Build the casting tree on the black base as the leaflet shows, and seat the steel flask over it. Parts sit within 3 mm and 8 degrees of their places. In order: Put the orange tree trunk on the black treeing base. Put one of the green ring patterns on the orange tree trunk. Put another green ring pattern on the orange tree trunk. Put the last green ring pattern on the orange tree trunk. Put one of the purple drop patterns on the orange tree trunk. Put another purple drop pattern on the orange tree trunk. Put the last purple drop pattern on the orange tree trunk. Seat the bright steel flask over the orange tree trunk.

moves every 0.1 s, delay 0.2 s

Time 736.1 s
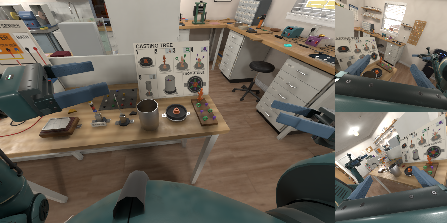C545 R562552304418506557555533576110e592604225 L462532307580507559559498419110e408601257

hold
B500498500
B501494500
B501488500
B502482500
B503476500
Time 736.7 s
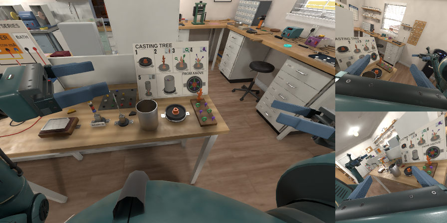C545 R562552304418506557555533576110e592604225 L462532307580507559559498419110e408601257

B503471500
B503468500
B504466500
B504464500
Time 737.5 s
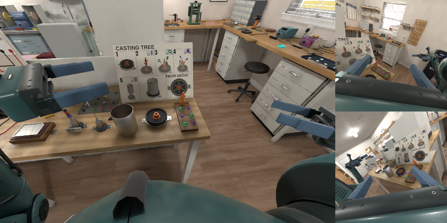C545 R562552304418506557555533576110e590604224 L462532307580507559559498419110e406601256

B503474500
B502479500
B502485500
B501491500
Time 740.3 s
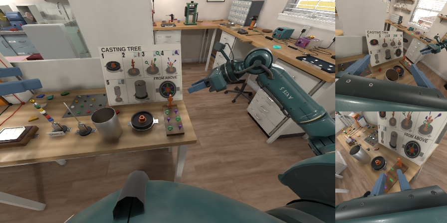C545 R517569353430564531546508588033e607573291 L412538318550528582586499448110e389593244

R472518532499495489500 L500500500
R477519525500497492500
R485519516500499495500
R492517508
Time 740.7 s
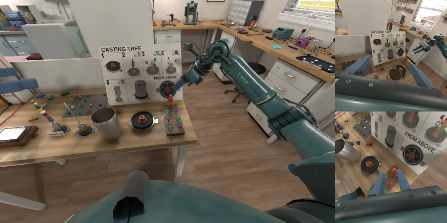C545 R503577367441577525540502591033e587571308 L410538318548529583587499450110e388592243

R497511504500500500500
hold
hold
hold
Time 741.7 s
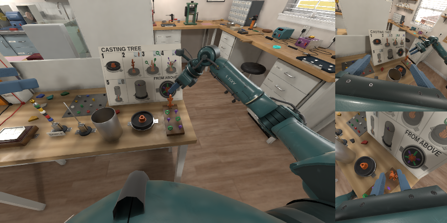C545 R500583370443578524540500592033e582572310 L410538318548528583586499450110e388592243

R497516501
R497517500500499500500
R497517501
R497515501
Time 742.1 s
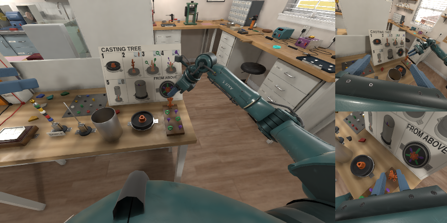C545 R499590370443578524540501592030e581574309 L410538318548528583586499450110e388592243

R497513500501500500500
R498507500
hold
hold
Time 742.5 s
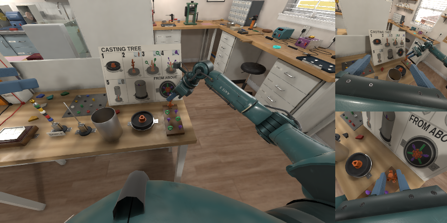C545 R497596371443578525539500592030e581577308 L410538318548528583586499450110e388592243

R500500500500500500470
hold
hold
hold
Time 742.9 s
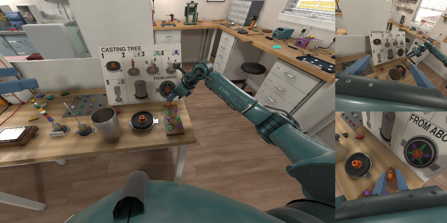C545 R497596371443578525539500592022e581577308 L410538318548528583586499450110e388592243

hold
hold
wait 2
R500493500
R500486500
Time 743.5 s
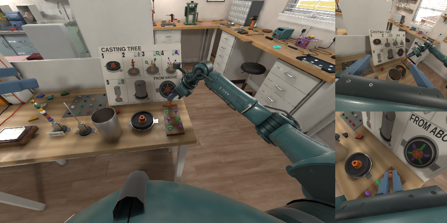C545 R497596371443578525539500592010e581577308 L410538318548528583586499450110e388592243

R499482500
R496481498
R487481491
R478481484
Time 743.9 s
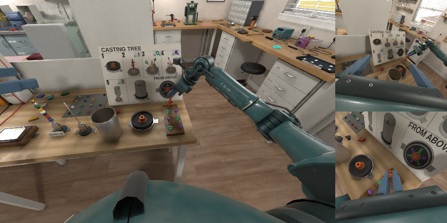C545 R497590370443578525539500592010e581575309 L410538318548528583586499450110e388592243

R468484478500501500500
R462486475
R459490472e473503507
R459493472500501500500
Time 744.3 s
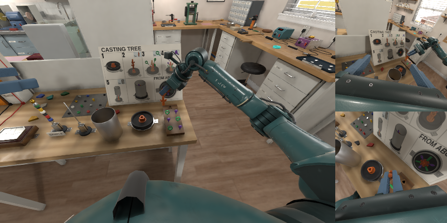C545 R487583363443578525540500592010e576573312 L410538318548528583586499450110e388592243

R461499473
R466502476
R475508482
R485511490
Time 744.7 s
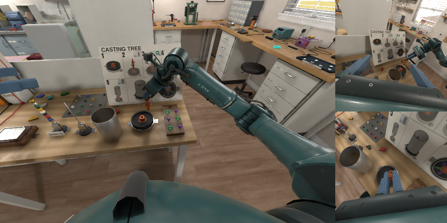C545 R470581351443578525541500591010e565574315 L410538318548528583586499450110e388592243

R493512495
R498510498
R500505500
hold
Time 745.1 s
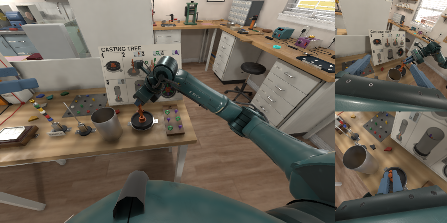C545 R464585346443578525541500591010e560576314 L410538318548528583586499450110e388592243

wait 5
R500501500
R500502500500501499500
R500503500
R500502500
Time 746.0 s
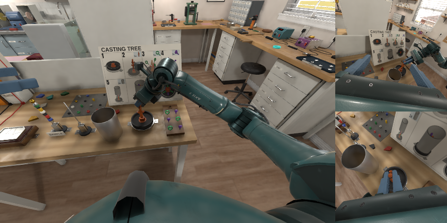C545 R464586347443578525541500591010e560577314 L410538318548528583586499450110e388592243

R500503500
R500503500
R500503500
R501503500
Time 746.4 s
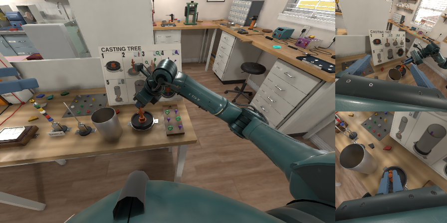C545 R464587347444579526541500591010e560577314 L410538318548528583586499450110e388592243

R501504500
R500506500
R500508500
R500500501500500500500
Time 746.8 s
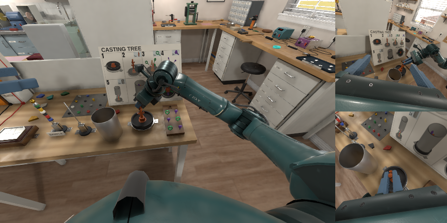C545 R464588347443578526541500591010e561578313 L410538318548528583586499450110e388592244

hold
hold
R500501500
R500501500500500500500
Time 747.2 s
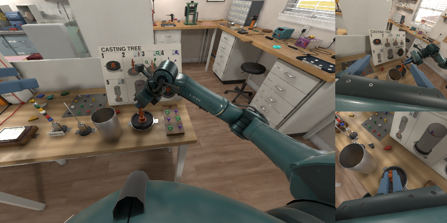C545 R464587347443578526541500591010e561578313 L410538318548528583586499450110e388592243

hold
hold
R499501500500500499500
R499502500
R500504500
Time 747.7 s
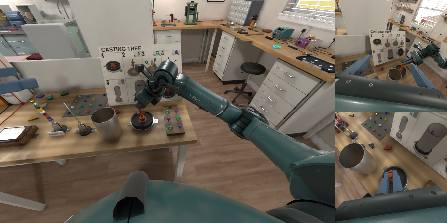C545 R464588347443578526541500591010e561578313 L410538318548528583586499450110e388592244

R500506500
R500508500
R500510500
R500506500499500500500
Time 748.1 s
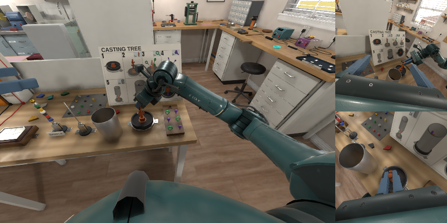C545 R464588347443578526541500591010e561578313 L410538318548528583586499450110e388592244

R500504500
R500504500
R500504500
hold
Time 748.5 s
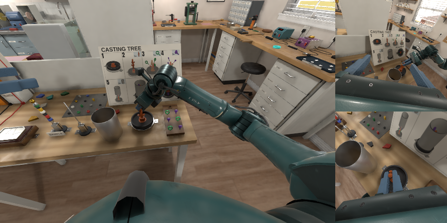C545 R464591347444579525541500591010e561579312 L410538318548528583586499450110e388592244

hold
R500502500500500500512
hold
hold
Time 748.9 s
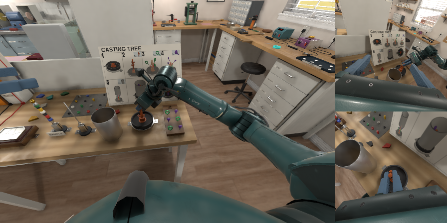C545 R464591347443578525541500591010e561579312 L410538318548528583586499450110e388592244

hold
hold
R502495500
R504489499
R506483498
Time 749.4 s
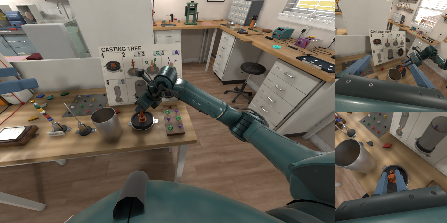C545 R464592347443578525541500591022e561579312 L410538318548528583586499450110e388592243

R507482496500498500500
R515486493499495499500
R525492490499491498500
R536501485499485497500
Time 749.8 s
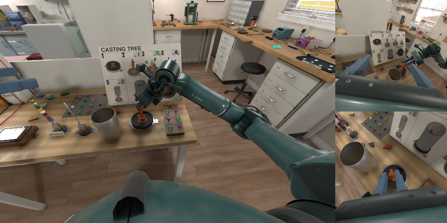C545 R467586346443579525540500592022e563577313 L410538318548528583586499450110e388592243

R543509482498479497500
R545516481498477497500
R545521481499476496500
R540524482499479496500
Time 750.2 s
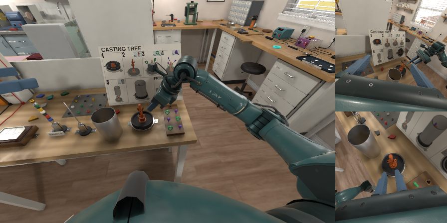C545 R481586340443581512521500598022e576576311 L410538318549528583586499450110e388592243

R531524486499484497500
R519524491499489498500
R507521496500494499500
R500514499500498499500
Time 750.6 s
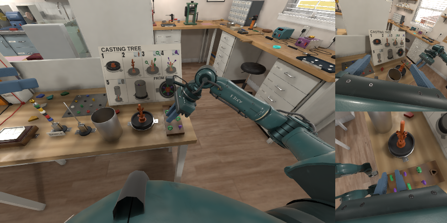C545 R498595333446584495491500600022e590577303 L410538318549528583586499450110e388592243

R499506500
hold
hold
hold
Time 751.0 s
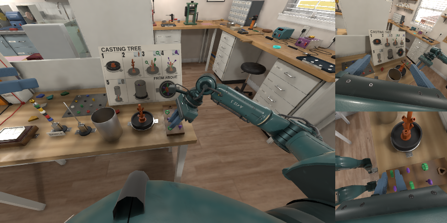C545 R499601332447584492486500599022e591578301 L410538318548528583586499450110e388592243

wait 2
R499505500
R498510499500500500497
R498513499
R498514500501499501500
R498513500
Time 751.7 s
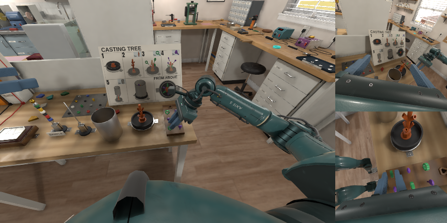C545 R499603332447584492486500599021e591579301 L410538318548528583586499450110e388592243

R498511499
R499506500
hold
hold
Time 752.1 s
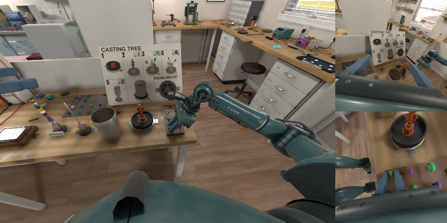C545 R498608332446584492485500599019e591581300 L410538318548528583586499450110e388592243

R500500500500500500481
hold
hold
hold
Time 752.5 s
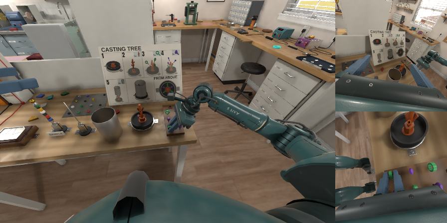C545 R498609332446584492485499599010e591581299 L410538318548528583586499450110e388592243

hold
hold
R500493500
R499486500500501500500
R496483501500503503500e498500501
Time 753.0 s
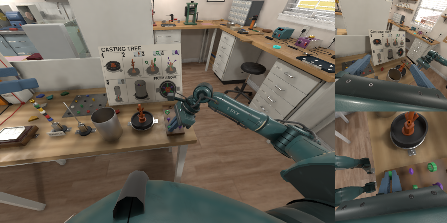C545 R498609332446584492485500599007e591581299 L410538318548528583586499450110e388592243

R492484503499505507500
R487486505499508511500
R482485508500512516500
R477486510501515520500
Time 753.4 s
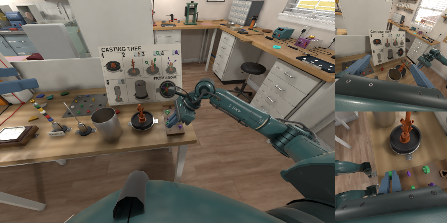C545 R496602333441580495491500600007e591581300 L410538318548528583586499450110e388592243

R475487512502516522500
R474488512503517523500
R475489513504517522500
R477491512505515519500
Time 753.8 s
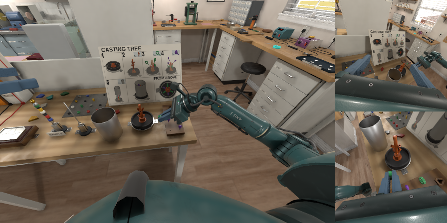C545 R486596337420560511513500599007e591587295 L410538318548528583586499450110e388592243

R480495510505513516500
R484499508504510512500
R487502506503507508500
R490505505502504504500
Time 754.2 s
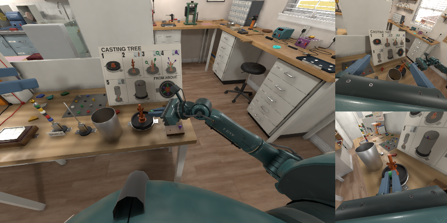C545 R477593342412535531533500594007e586597287 L410538318548528583586499450110e388592243

R493507503
hold
R499502500
hold
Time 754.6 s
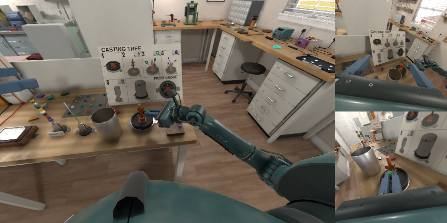C545 R473595343412530536538500592007e582601284 L410538318548528583586499450110e388592243

hold
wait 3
R502498500499499499500
R505496500498498496500
R505495500497496493500
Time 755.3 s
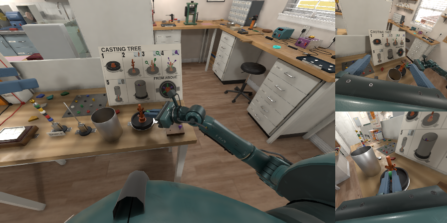C545 R473595343412530536538500593007e581601284 L410538318548528583586499450110e388592243

R505497501496494489500
R506499503495492484500
R508499504494490480500
R509499504494488477500
